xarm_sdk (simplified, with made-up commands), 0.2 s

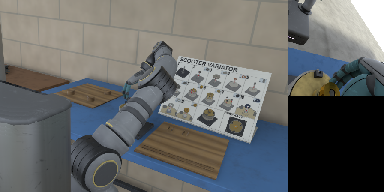R 470 122 128, 0 0 -100, -73 68 0, 28, tips 13 19 104, 20 59 105, 5 59 105. Base. Camera -340 -296 456, 86 40 -32, 45 -89 9
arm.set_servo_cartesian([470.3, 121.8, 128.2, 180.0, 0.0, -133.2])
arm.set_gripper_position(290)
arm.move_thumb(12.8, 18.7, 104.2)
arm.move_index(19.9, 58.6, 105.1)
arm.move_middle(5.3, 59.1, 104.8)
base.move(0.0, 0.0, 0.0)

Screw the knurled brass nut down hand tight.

arm.set_servo_cartesian([470.4, 122.2, 128.8, 180.0, 0.0, -157.7])
arm.set_gripper_position(133)
arm.move_thumb(13.7, 30.0, 101.7)
arm.move_index(18.9, 53.6, 104.2)
arm.move_middle(5.3, 53.1, 103.8)
base.move(0.0, -0.2, 0.0)
